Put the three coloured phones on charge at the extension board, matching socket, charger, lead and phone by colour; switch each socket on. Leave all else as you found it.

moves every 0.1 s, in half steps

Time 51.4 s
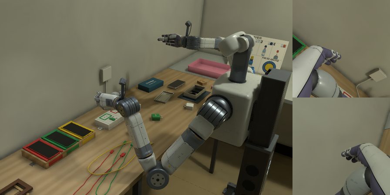C526 R524617702404513525526511596096t515488623i521606624m504606625r487607622l472604602e630627707 L460653580507521598599488495096t515512623i521394624m504394625r487393622l472396602e515714514

hold
R500494500 L500494500
R500482500e500482500 L500482500e500482500
R500464500e500464500 L500464500e500464500
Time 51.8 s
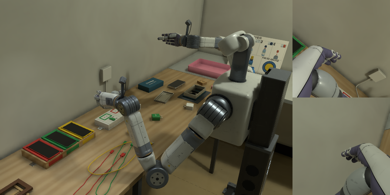C526 R523615702404513525526511596096t515488623i521606624m504606625r487607622l472604602e630626707 L460650580507521598599488495096t515512623i521394624m504394625r487393622l472396602e515713514

R500448500e500450500 L500448500e497450500
R502444499e499450498 L502444499e493448500
R500446500e499452498 L500448500e494450499
R500454500e500456500 L500456500e500456500
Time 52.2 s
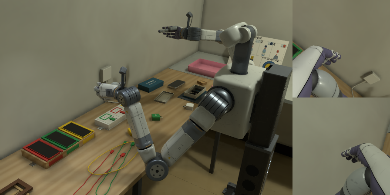C526 R524604702404513525526511596096t515488623i521606624m504606625r487607622l472604602e630616707 L460640580507521598599488495096t515512623i521394624m504394625r487393622l472396602e514703514

R500458500e500456500 L500458500e502456499
R500466500e501458502 L500464500e507460500
R500480500e501470502 L500478500e510474500
hold
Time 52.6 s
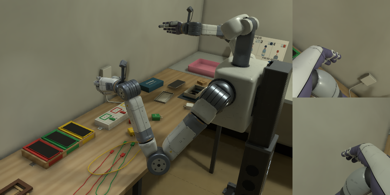C526 R524598702404513525526511596096t515488623i521606624m504606625r487607622l472604602e630608707 L460634579507521598599488495096t515512623i521394624m504394625r487393622l472396602e515696513

hold
hold
hold
hold
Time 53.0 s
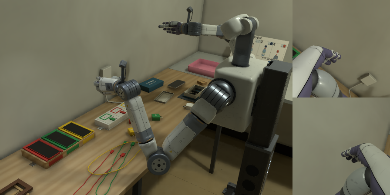C526 R524599702404513525526511596096t515488623i521606624m504606625r487607622l472604602e630608707 L460634580507521598599488495096t515512623i521394624m504394625r487393622l472396602e515696514

B500502500
L500500500 B500508500
B500518500
B500529501
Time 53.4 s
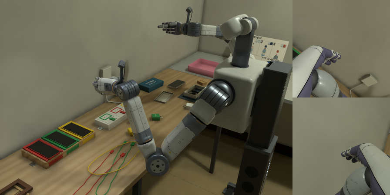C526 R522599699404513525526511596096t515488623i521606624m504606625r487607622l472604602e628608704 L458634576507521598599488495096t515512623i521394624m504394625r487393622l472396602e513696511

B501540501
B501549501
B500557501
B501562501
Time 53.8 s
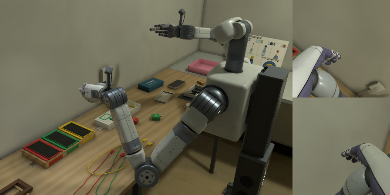C526 R509599680404513524526511596096t515488623i521606624m504606625r487607622l472604602e617608688 L446634558507521598599488496096t515512623i521394624m504394625r487393622l472396602e503696494

B501567501
B501570501
B501570501
B501570501
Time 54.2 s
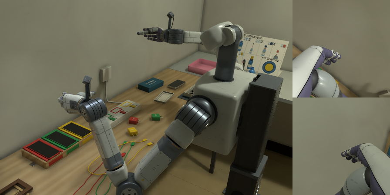C526 R492599655404513524526511596096t515488623i521606624m504606625r487607622l472604602e600608664 L430634533507521598599488496096t515512623i521394624m504394625r487393622l472396602e487696470

B501566501
B501562501
B501554501
B501547501
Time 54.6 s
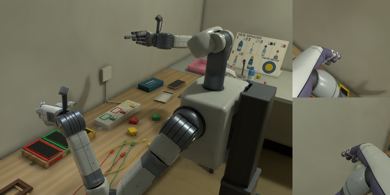C526 R478598634404513524525510596096t515488623i521606624m504606625r487607622l472604602e586608643 L416634511506520598599488496096t515512623i521394624m504394625r487393622l472396602e473696448

B501539501
B501529501
B500517500
hold
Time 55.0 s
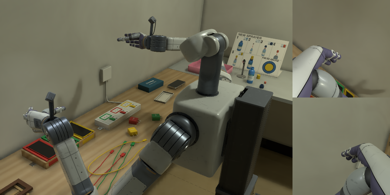C526 R471598624404514524525510596096t515488623i521606624m504606625r487607622l472604602e578608632 L409634502506520598599487496096t515512623i521394624m504394625r487393622l472396602e466696437

hold
hold
hold
hold
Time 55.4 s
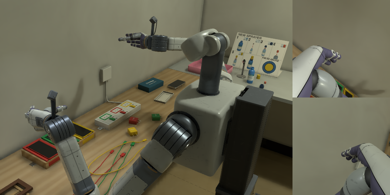C526 R473599626404513524525511596096t515488623i521606624m504606625r487607622l472604602e579608632 L410634503506521598599488496096t515512623i521394624m504394625r487393622l472396602e466696438

hold
hold
hold
hold
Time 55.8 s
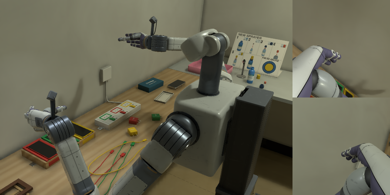C526 R472599626404513524525511596096t515488623i521606624m504606625r487607622l472604602e578608632 L410634503506521598599488496096t515512623i521394624m504394625r487393622l472396602e466696437

hold
hold
hold
Ri501500500r500489501l500498501
Ri502500500m501500500r500458494l502476507
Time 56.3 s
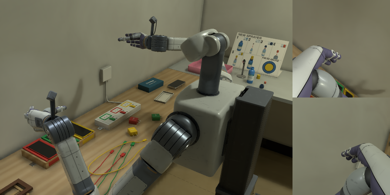C526 R472599626404513524525511596096t515488623i521606624m504606625r487604622l472604603e578608632 L410634503506521598599488496096t515512623i521394624m504394625r487393622l472396602e466696437

Ri502500500m502500500r502437467l506446496
Rm502500500r503451448l507440468
Rl505463455
Rl501490466
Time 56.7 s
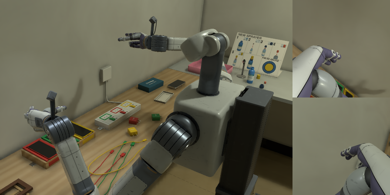C526 R472598626404513524525511596096t515488623i523606624m506606625r490540574l479538576e578608632 L410634503506521598599488496096t515512623i521394624m504394625r487393622l472396602e466696437

Rl500500486
Rt500501500i500499500m500499500r500501495l500501494
R503498500499500496500t500512501i500485501m500488500
R507496502500498487500
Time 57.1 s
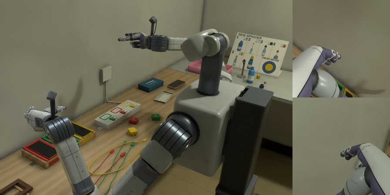C526 R472599626404514524525511596095t515491624i523600625m506603625r490540567l479539560e578608632 L410634503506521598599488496096t515512623i521394624m504394625r487393622l472396602e466696437

R512504506500496477500t500514501i501488500m500488500r500500499
R516518508499494468500t500505500m500495500
R520534510498494461500t500505500i500498500m500495500
R521542512499494458500t500506500i500497500
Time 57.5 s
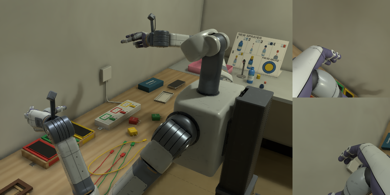C526 R476602627408533520524506597071t515504624i524588625m506591625r490540566l479539560e582607632 L410634503506521598599488496096t515512623i521394624m504394625r487393622l472396602e466696437

R520548510499494458500t501515500i499493500m500493499r500500497l500501498
R520552510499494458500t500499500i500501500m500499500r499500500l501500500
R521556512499494458500t500495500i500503500r500500501
R521560512497494457500l500500501
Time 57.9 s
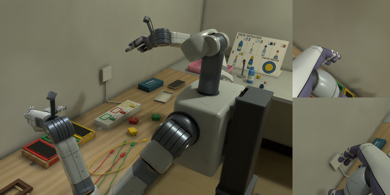C526 R480613629420558516521501598065t515508625i524587625m506588625r490540566l479539559e584608632 L410634503506521598599488496096t515512623i521394624m504394625r487393622l472396602e466696437

R521562512497494457500
R521564512499494458500
R521566512499494458500e496498498
R521568512499494458500
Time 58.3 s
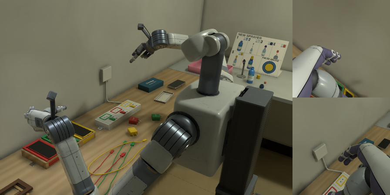C526 R485627631439578512516497599068t515505625i524588625m506589625r490540566l478539560e584609632 L410634503506521598599488496096t515512623i521394624m504394625r487393622l472396602e466696437

R520566510499494458500
R520570510499494458500
R520570510499494458500
R521572512499494458500
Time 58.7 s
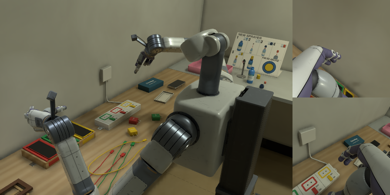C526 R490641633463592509511494599068t515505625i524588625m506589625r490540566l478539560e582610632 L410634503506521598599488496096t515512623i521394624m504394625r487393622l472396602e466696437

R521574512500494457500
R521572512499496458500
R520574510499494458500
R520576510499494458500e470504500
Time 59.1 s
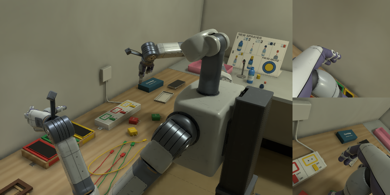C526 R496656635491599507505493600068t515505625i524588625m506589625r490540566l478539560e578612633 L410634503506521598599488496096t515512623i521394624m504394625r487393622l472396602e466696437

R520576510499494458500
R520576510499494458500
R521578512499494458500
R521578512499494458500
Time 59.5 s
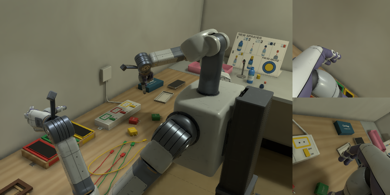C526 R501671637519598507499494600068t515505625i524588625m506589625r490540566l478539560e571614633 L410634503506521598599488496096t515512623i521394624m504394625r487393622l472396602e466696437

R522580509499494458500
R522580509499494458500
R522580509500494460500
R522580509499494458500
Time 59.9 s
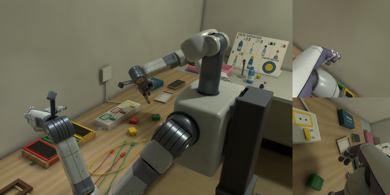C526 R506687639546589507493496600068t515505625i524588625m506589625r490540566l478539560e562618633 L410634503506521598599488496096t515512623i521394624m504394625r487393622l472396602e466696437

R519576508500494460500
R519574508498494461500
R518564507499494468500
R516550505499496478500
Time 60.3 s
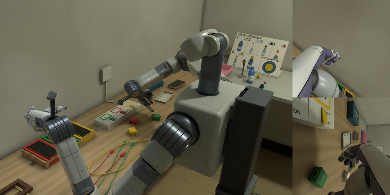C526 R511700640567574508489500599068t515505625i524588625m506589625r490540566l478539560e553625631 L410634503506521598599488496096t515512623i521394624m504394625r487393622l472396602e466696437

R510528503500498490500
R506514501
hold
R499500498500500500500
